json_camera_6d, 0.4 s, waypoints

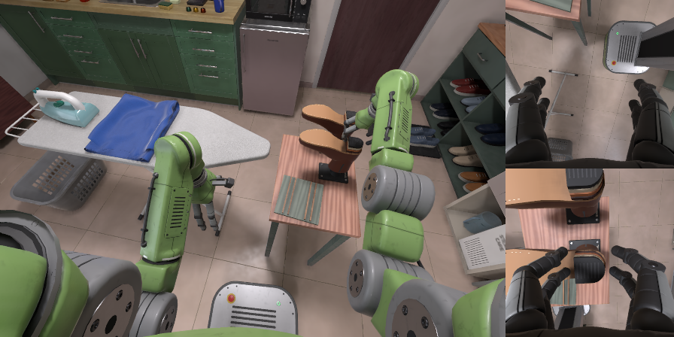R 391 -120 775, 7 36 93, 98 17 -14, 64, tips 18 -40 147, 18 40 147, -18 40 147, -18 -40 147. L -119 105 635, 13 54 83, -7 84 -54, 126, tips 18 74 147, 18 -74 147, -18 -74 147, -18 74 147. Base. Camera 810, 0 -56 -83
{"right": {"position": [0.391, -0.120, 0.775], "rotation": [0.211, -0.915, 0.343, 0.975, 0.174, -0.137], "gripper": 0.064, "thumb": [0.018, -0.040, 0.147], "index": [0.018, 0.040, 0.147], "middle": [-0.018, 0.040, 0.147], "ring": [-0.018, -0.040, 0.147]}, "left": {"position": [-0.119, 0.105, 0.635], "rotation": [0.989, -0.011, -0.151, -0.073, 0.839, -0.539], "gripper": 0.126, "thumb": [0.018, 0.074, 0.147], "index": [0.018, -0.074, 0.147], "middle": [-0.018, -0.074, 0.147], "ring": [-0.018, 0.074, 0.147]}, "base": [0.000, 0.000, 0.000]}

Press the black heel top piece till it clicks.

{"right": {"position": [0.392, -0.125, 0.766], "rotation": [0.212, -0.915, 0.343, 0.975, 0.175, -0.137], "gripper": 0.065, "thumb": [0.018, -0.040, 0.147], "index": [0.018, 0.040, 0.147], "middle": [-0.018, 0.040, 0.147], "ring": [-0.018, -0.041, 0.147]}, "left": {"position": [-0.119, 0.105, 0.635], "rotation": [0.988, -0.011, -0.151, -0.073, 0.839, -0.539], "gripper": 0.126, "thumb": [0.018, 0.074, 0.147], "index": [0.018, -0.074, 0.147], "middle": [-0.018, -0.074, 0.147], "ring": [-0.018, 0.074, 0.147]}, "base": [0.000, 0.000, 0.000]}
